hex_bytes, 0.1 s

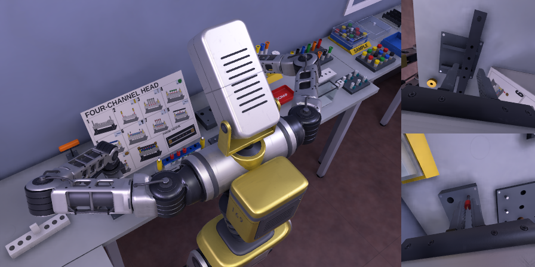R 182 1138 1161, 0 100 0, 56 0 -83, 12. L -268 1148 715, 0 100 0, -56 0 83, 38. Base. Camera 1216, 2 76 65, 100 -3 0

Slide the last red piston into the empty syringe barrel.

8068007C7800800800FFF800800800800800800A77800800800
